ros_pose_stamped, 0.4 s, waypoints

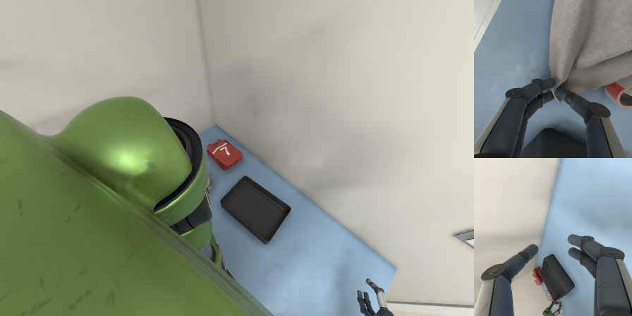R 447 -260 1012, 67 47 -58, -47 -33 -82, 46, tips 0 -32 145, 12 31 147, -12 31 147. L 228 508 840, 0 0 -100, 79 62 0, 0, tips 0 13 144, 12 -5 146, -12 -4 146. Base. Head 48 52. Camera 81 56 1823, 41 46 -79, 74 -67 0
right_pose: {position: {x: 0.4469, y: -0.2597, z: 1.0123}, orientation: {x: -0.788, y: 0.408, z: -0.213, w: 0.408}}
right_gripper: {position: 0.0459}
right_thumb: {thumb_x: 0.0000, thumb_y: -0.0319, thumb_z: 0.1453}
right_index: {index_x: 0.0115, index_y: 0.0309, index_z: 0.1466}
right_middle: {middle_x: -0.0115, middle_y: 0.0313, middle_z: 0.1468}
left_pose: {position: {x: 0.2279, y: 0.5080, z: 0.8399}, orientation: {x: 0.438, y: 0.899, z: 0.002, w: 0.000}}
left_gripper: {position: 0.0000}
left_thumb: {thumb_x: 0.0000, thumb_y: 0.0126, thumb_z: 0.1441}
left_index: {index_x: 0.0115, index_y: -0.0045, index_z: 0.1463}
left_middle: {middle_x: -0.0115, middle_y: -0.0037, middle_z: 0.1461}
base: {forward: 0.0000, left: 0.0000, turn_left: 0.000}
head: {pan: 0.837, tilt: 0.907}

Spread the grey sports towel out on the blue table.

right_pose: {position: {x: 0.4470, y: -0.2593, z: 1.0124}, orientation: {x: -0.788, y: 0.408, z: -0.213, w: 0.408}}
right_gripper: {position: 0.0456}
right_thumb: {thumb_x: 0.0000, thumb_y: -0.0323, thumb_z: 0.1455}
right_index: {index_x: 0.0115, index_y: 0.0307, index_z: 0.1466}
right_middle: {middle_x: -0.0115, middle_y: 0.0318, middle_z: 0.1467}
left_pose: {position: {x: 0.2278, y: 0.5122, z: 0.8771}, orientation: {x: 0.438, y: 0.899, z: 0.000, w: 0.000}}
left_thumb: {thumb_x: 0.0000, thumb_y: -0.0151, thumb_z: 0.1281}
left_index: {index_x: 0.0115, index_y: 0.0183, index_z: 0.1327}
left_middle: {middle_x: -0.0115, middle_y: 0.0182, middle_z: 0.1332}
head: {pan: 0.835, tilt: 0.908}
